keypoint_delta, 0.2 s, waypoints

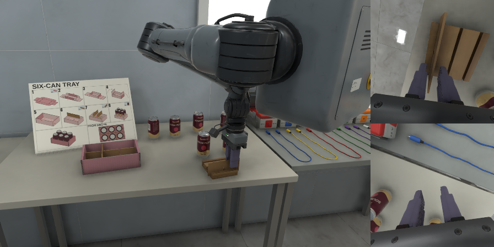R 363 362 1090, 0 100 0, 66 1 -75, 32. L 174 461 807, 0 100 0, -32 0 95, 23. Base. Camera 511, 1 36 93, 100 -2 0

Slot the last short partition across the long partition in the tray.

R500500499500500501500500502 L500492500508499479493499522 B500500500
